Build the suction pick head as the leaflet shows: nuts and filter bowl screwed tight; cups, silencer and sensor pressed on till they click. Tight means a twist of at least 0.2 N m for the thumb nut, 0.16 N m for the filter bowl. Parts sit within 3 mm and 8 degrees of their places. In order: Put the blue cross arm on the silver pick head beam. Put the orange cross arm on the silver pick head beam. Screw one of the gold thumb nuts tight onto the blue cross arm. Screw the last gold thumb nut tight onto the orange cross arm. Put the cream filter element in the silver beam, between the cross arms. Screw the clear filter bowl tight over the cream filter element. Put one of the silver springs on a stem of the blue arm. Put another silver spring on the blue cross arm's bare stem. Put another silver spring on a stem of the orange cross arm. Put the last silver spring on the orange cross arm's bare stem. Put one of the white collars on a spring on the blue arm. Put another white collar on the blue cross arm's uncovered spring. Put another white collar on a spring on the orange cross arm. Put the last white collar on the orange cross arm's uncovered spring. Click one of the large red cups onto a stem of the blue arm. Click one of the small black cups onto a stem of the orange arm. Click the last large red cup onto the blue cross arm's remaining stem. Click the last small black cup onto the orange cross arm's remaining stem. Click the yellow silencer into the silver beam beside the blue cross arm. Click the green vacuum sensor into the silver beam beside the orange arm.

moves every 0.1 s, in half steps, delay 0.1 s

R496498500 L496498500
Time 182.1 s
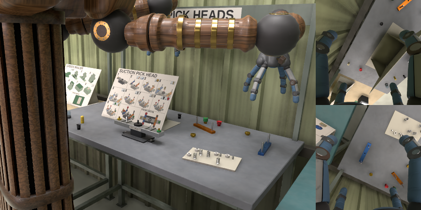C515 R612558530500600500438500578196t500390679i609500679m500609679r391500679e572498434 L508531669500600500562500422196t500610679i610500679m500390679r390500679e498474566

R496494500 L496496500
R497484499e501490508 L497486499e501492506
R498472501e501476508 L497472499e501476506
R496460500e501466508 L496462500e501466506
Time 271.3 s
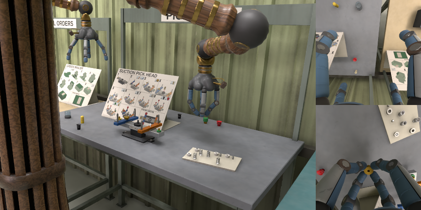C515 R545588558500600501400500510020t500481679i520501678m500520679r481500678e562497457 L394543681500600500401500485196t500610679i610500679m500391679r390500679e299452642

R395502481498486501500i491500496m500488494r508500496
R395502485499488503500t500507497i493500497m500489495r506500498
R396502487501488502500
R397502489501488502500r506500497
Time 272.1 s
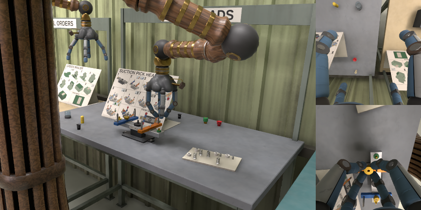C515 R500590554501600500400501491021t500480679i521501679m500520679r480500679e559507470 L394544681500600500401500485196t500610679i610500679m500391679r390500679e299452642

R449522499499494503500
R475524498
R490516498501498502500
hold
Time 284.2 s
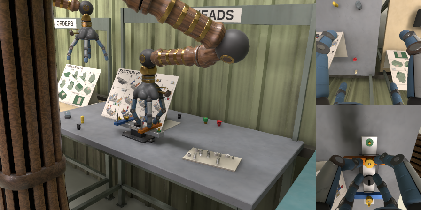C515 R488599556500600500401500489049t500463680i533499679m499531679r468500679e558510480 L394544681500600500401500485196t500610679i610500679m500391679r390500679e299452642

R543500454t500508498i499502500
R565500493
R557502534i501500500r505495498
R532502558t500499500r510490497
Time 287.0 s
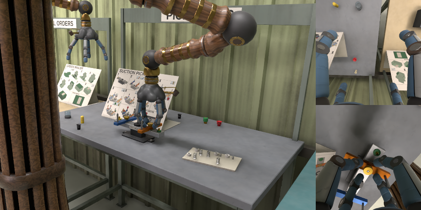C515 R493600554500600500418500443044t500469679i532500679m500532679r469500679e563496486 L394543681500600500401500485196t500610679i610500679m500391679r390500679e299452642

hold
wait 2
Rt500505500i494500500m500494500r505500500
hold
Rt500505500i494500500r505500500
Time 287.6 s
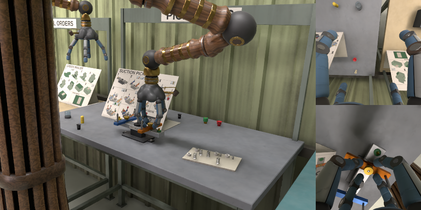C515 R493601555500600500418500443040t500471679i529500679m500530679r470500679e563496486 L394543681500600500401500485196t500610679i610500679m500391679r390500679e299452642

Rt500505500i494500500m500494500r506500500
Rt500505500i494500500m500494500r505500500
Rt500505500i494500500m500494500r506500500
Rt500505500i493500499m500494499r506500499
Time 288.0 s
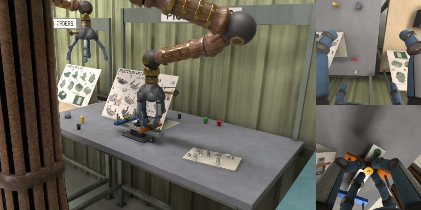C515 R493601555500600500418500443026t500477679i522500680m500523680r477500679e563496486 L394544681500600500401500485196t500610679i610500679m500391679r390500679e299452642

Rt500505500i498500499m500499499r506500500
Rt500502499i494500497m500494497r504500498
Rt500507495i486500492m500486492r513500493
Rt500512492i478500488m500478488r520500488
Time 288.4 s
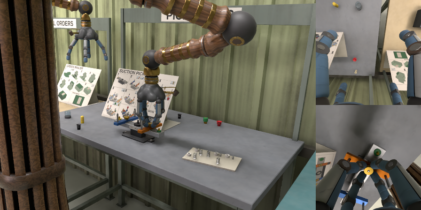C515 R493601555500600500418500443022t500480679i521500679m500521679r479500679e563496486 L394544681500600500401500485196t500610679i610500679m500391679r390500679e299452642

Rt500510495i482500491m500482491r516500491
R499498498500514500500t500509495i483501491
R499498498500538500500t500510494i481501490m500481490r518500490
R501498497502556499500t500512493i480502488m500480489r518500489
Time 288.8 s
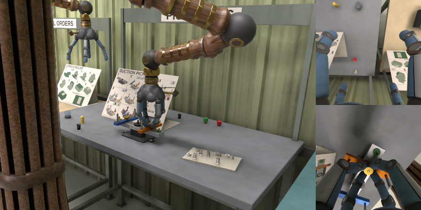C515 R493601555500600499411500455021t500480678i520498679m501520679r480501679e562499484 L394544681500600500401500485196t500610679i610500679m500391679r390500679e299452642

R501498497502562499500i480504489m499480489
R499498498500562500500t500512493i478505487m497478487r520497488
R499498498500562500500i478507487m495478487r520495488
R499498498502562499500t500513493i477508487m493478487r520493488
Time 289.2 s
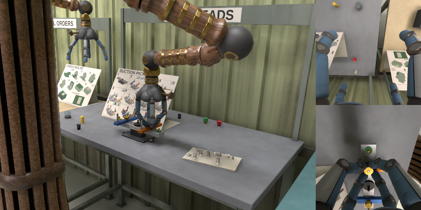C515 R493601555500600500400500501019t500481678i519495679m505519678r481505678e558510476 L394543681500600500401500485196t500610679i610500679m500391679r390500679e299452642

R500498496502562499500i478510487m491478487r520491488
R498498496500548500500i478512487m489478487r519489488
R499498498500522500500
Ri479514488m488479488r520487488
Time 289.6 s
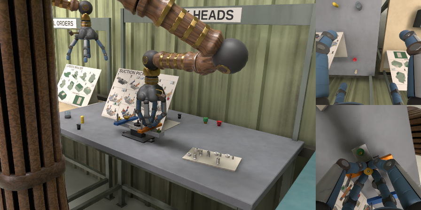C515 R493601554500600500406500534019t500481678i518495678m505519678r481505678e554517471 L394543681500600500401500485196t500610679i610500679m500391679r390500679e299452642

Ri480515488m487479488r521486488
hold
Rt500507496i489504494m496489494r511496494
R500496500t500501500i500497500m502500500r501502500
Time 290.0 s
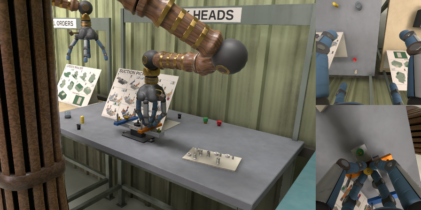C515 R493601554500600500406500533020t500480678i519498679m503519679r480503679e554517471 L394543681500600500401500485196t500610679i610500679m500391679r390500679e299452642

Rt500499500i500497500m502501500r500502500
Rt500499499i501498499m501501499r499501499
Rt500498499i501499499m500502499r498500499
R501498497t500498499i501499498m499502499r497500499
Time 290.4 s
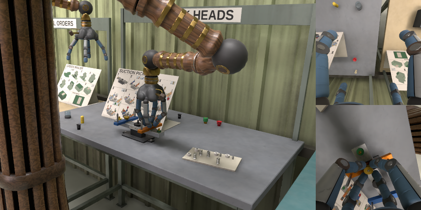C515 R493600555500600500406500534024t500478678i522496679m506521678r479505678e554517472 L394544681500600500401500485196t500610679i610500679m500391679r390500679e299452642

R501498497500482500500t500497500i502500499m499504500r496500500
R501500497500448500500t500498500i502500499
R501500497500424500500
R499500498500418500500i503501500m499502500r499498500
